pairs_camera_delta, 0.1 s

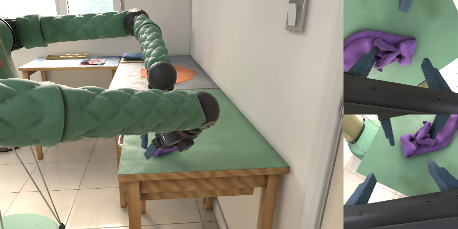R -21 97 835, -42 51 75, 78 -22 59, 100. L -46 86 931, -8 95 28, -78 12 -62, 84. Base. Camera 1220, 0 -94 -35

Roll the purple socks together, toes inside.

R: position x=+0 y=+0 z=+0 | L: position x=-2 y=+10 z=+2 rotation rx=+4.0 ry=+1.6 rz=-4.3 | base forward=+0 left=+0 turn_left=+0.0
